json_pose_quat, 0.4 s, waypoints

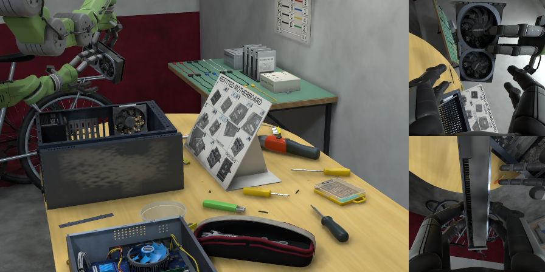R 606 157 365, 5 37 -93, -100 -2 -6, 27, tips 19 -24 146, 18 18 147, -18 23 146, -18 -24 146. L 533 106 305, 100 2 6, -5 -37 93, 112, tips 19 64 146, 18 -64 147, -18 -64 146, -18 64 147. Base. Camera -665 -1481 759, 70 63 -34, 66 -75 -2
{"right": {"position": [0.606, 0.157, 0.365], "rotation": [0.154, -0.705, 0.683, 0.113], "gripper": 0.027, "thumb": [0.019, -0.024, 0.146], "index": [0.018, 0.018, 0.147], "middle": [-0.018, 0.023, 0.146], "ring": [-0.018, -0.024, 0.146]}, "left": {"position": [0.533, 0.106, 0.305], "rotation": [0.403, 0.565, 0.390, 0.605], "gripper": 0.112, "thumb": [0.019, 0.064, 0.146], "index": [0.018, -0.064, 0.147], "middle": [-0.018, -0.064, 0.146], "ring": [-0.018, 0.064, 0.147]}, "base": [0.000, 0.000, 0.000]}

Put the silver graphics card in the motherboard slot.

{"right": {"position": [0.599, 0.150, 0.366], "rotation": [0.150, -0.699, 0.690, 0.112], "gripper": 0.012, "thumb": [0.019, 0.002, 0.135], "index": [0.018, -0.023, 0.121], "middle": [-0.018, -0.015, 0.127], "ring": [-0.018, 0.013, 0.129]}, "left": {"position": [0.475, 0.165, 0.374], "rotation": [0.255, 0.698, 0.372, 0.556], "gripper": 0.113, "index": [0.018, -0.064, 0.146], "ring": [-0.018, 0.065, 0.147]}}
